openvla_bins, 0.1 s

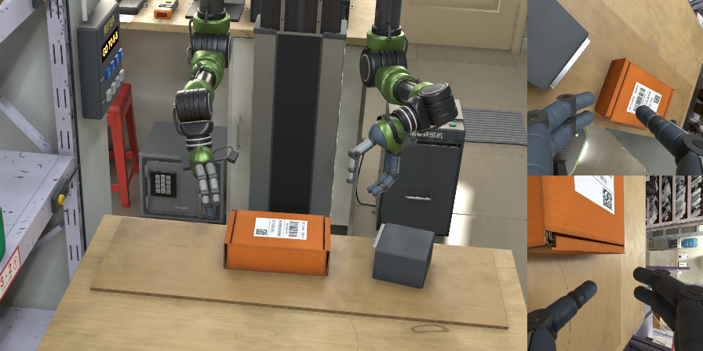R -118 66 1939, 20 85 -50, 7 -52 -85, 39, tips 0 -29 146, 12 28 147, -12 28 147. L 217 14 1897, -47 88 9, -81 -38 -44, 45, tips 0 31 146, 12 -30 147, -12 -31 146. Base. Camera 1116, 4 -87 -49

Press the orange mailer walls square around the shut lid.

131 137 126 134 138 119 79 128 128 128 128 128 128 128 128 128 128 128 128 128 128 128 91 128 128 128 128 128 128 128 128 128 128 128 128
